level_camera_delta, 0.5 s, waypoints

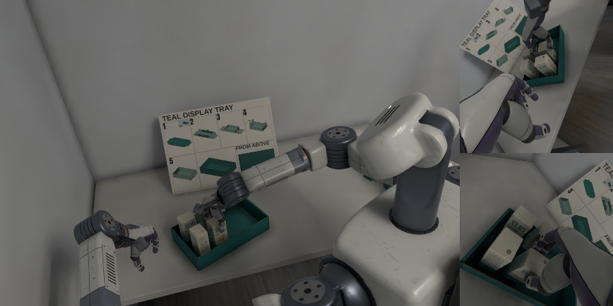R -140 888 930, 0 100 0, -57 0 82, 35, tips 15 19 124, 24 69 125, 6 69 125, -10 43 56, -22 41 51. L -305 816 746, 0 100 0, -43 0 -90, 30, tips 15 -15 125, 15 -78 125, 6 -44 74, -10 -40 66, -22 -39 60. Base. Camera 987, -6 56 83, 99 11 0

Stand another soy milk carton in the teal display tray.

R519451511500500500526t501489500i500515500m500516500r500498508l501498507 L500500500500500500501t500500500i500500500m500500500r500500500l500500500
